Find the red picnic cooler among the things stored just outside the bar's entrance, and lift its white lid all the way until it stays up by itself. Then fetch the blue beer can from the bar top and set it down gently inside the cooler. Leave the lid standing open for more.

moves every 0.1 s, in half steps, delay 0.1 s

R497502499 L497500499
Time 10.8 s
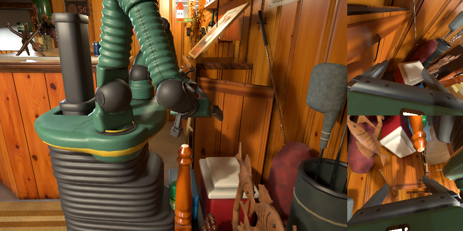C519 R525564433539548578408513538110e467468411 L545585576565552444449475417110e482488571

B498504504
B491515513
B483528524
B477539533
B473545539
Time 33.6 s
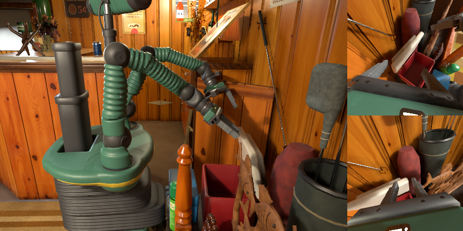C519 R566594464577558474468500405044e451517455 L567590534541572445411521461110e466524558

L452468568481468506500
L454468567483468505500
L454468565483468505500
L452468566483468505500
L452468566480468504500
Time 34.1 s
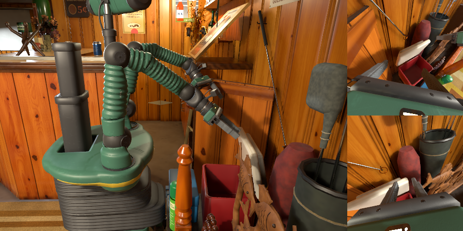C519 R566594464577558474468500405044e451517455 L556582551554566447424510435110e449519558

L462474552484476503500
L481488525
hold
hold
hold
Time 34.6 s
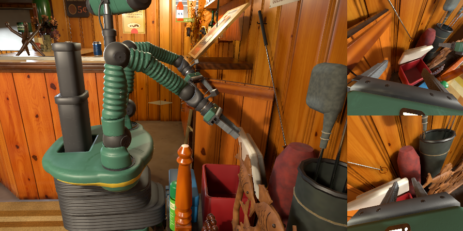C519 R566594464577558474468500405044e451517455 L549577561561562450436500423110e442517557

hold
hold
R497496499e500492500 L500496500e500492500
R497486499e500482500 L500486500e500482500
R497474499e500472500 L497474499e497472499
R498464501e499464498 L497464499e497464499
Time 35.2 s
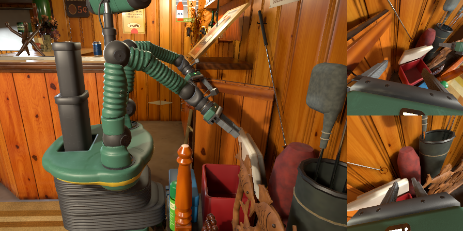C519 R566592464577558474468500405044e451515455 L549575561561562450436501423110e442516557

R499454498e497458497 L497454499e497458499
R499448498e494456494 L497446499e497456499
R497452499e496458495 L497452499e497456499
R498458501e499458498 L497458499e500458500
R498460501e500458500 L499460498e500458500
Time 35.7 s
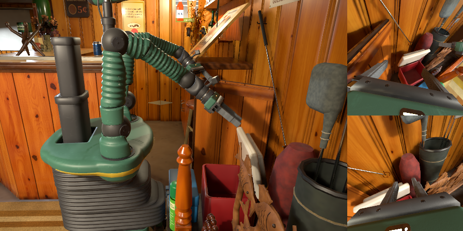C519 R566580464577558474468500405044e450505454 L549563561561562450436501423110e441505557

R499460498e499458498 L500458500e500458500
R497462499e499458498 L497460499e500458500
R498460501e500458500 L497460499e497458499
R497458499e497458499 L497458499e497458499
R499460498e499458498 L497460499e500458500
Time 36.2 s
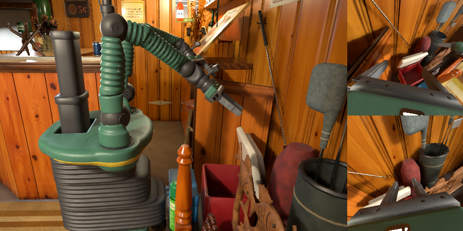C519 R566569464577558474468500405044e450494454 L549552561561562450436501423110e441494557

R497462499e500458500 L497462499e500458500
R498460501e500458500 L499460498e500458500
R497460499e499458498 L499460498e500458500
R497460499e499458498 L498460501e500458500
R497460499e499458498 L498460501e499458498
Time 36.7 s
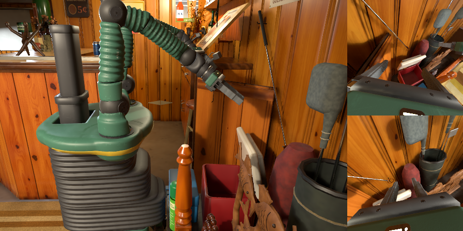C519 R566557465577558474468500405044e450483454 L549540561561562450436501423110e441483557

R499460498e499458498 L497458499e497458499
R499460498e500458500 L497460499e497458499
R497464499e501458502 L497462497e500458500
R497470499e503458503 L497470499e500458500
R498480501e503468503 L498480501e503468501
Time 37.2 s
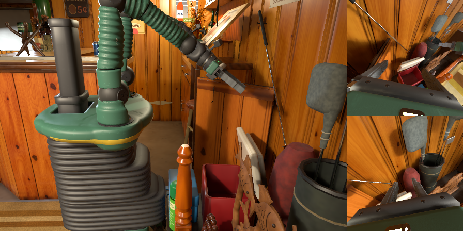C519 R566547464577558474468500405044e450471454 L549531561561562450436501423110e441472557

R498492501499500498500e501484502 Le500484500
hold
hold
hold
hold
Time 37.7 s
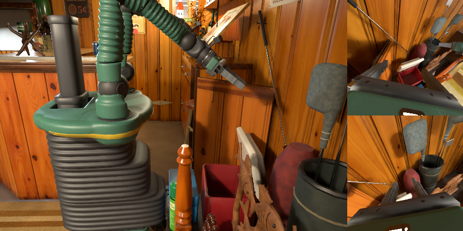C519 R566544465577558474468500405044e451467455 L549527561561562450436501423110e442467557

hold
B496503503
B489510509
B480518515
R490496507 B472525521
B465531527
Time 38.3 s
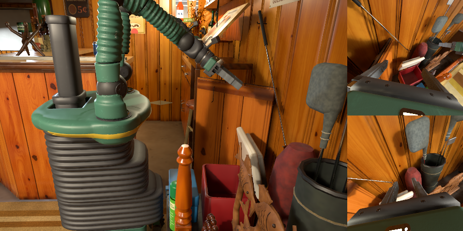C519 R564544468578558475470500405044e447467459 L546527564561563452437501422110e435467561

L492500509 B459536531
B455539535
B452541537
B451541538
B451541537
